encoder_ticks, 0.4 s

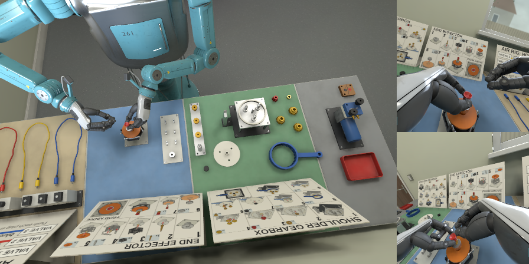R joints 100 73 -116 125 39 -10 107, 456 -155 992, -1 82 -58, 100 1 0, 0, tips 16 42 124, 24 52 125, 7 50 125. L joints 28 8 -56 113 -12 -61 101, 461 -109 938, 25 -80 -55, -96 -27 -5, 2, tips 15 -34 124, 16 -58 126, 7 -45 63. Torso joints 302. Base. Camera 824 151 1734, -33 1 -94, 17 98 -5
3182,2876,729,3474,2493,1935,3264,0,16,42,124,24,52,125,7,50,125,2371,2134,1409,3334,1915,1358,3198,2,15,-34,124,16,-58,126,7,-45,63,302,0,0,2048

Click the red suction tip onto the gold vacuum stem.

3425,2866,464,3433,2642,2034,3150,37,15,20,125,24,73,126,7,73,125,2373,2137,1407,3335,1915,1363,3194,4,15,-33,124,16,-59,126,7,-45,63,302,0,0,2048
